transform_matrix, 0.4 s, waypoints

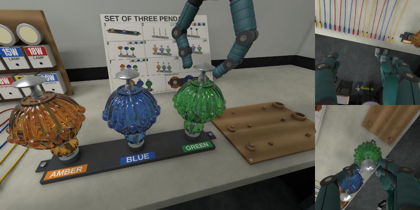R 385 -173 183, -1 0 -100, -86 -51 1, 43, tips 0 -31 145, 12 29 146, -12 29 147. L 335 372 292, 0 0 -100, 7 -100 0, 126, tips 0 75 145, 12 -74 147, -12 -74 147. Base. Head -18 32. Camera 193 -27 242, 80 -26 -53, -31 -95 0
right matrix: 0.509 -0.861 -0.007 0.385 -0.861 -0.509 -0.002 -0.173 -0.002 0.007 -1.000 0.183; gripper: 0.043; thumb: 0.000 -0.031 0.145; index: 0.012 0.029 0.146; middle: -0.012 0.029 0.147
left matrix: 0.998 0.070 -0.003 0.335 0.070 -0.998 -0.001 0.372 -0.003 0.001 -1.000 0.292; gripper: 0.126; thumb: 0.000 0.075 0.145; index: 0.012 -0.074 0.147; middle: -0.012 -0.074 0.147
base: 0.000 0.000 0.000
head: -0.312 0.563

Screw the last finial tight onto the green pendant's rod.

right matrix: 0.744 -0.668 -0.005 0.386 -0.668 -0.744 -0.004 -0.173 -0.001 0.006 -1.000 0.183; middle: -0.012 0.030 0.147
left matrix: 0.998 0.070 -0.002 0.335 0.070 -0.998 -0.001 0.372 -0.003 0.001 -1.000 0.292
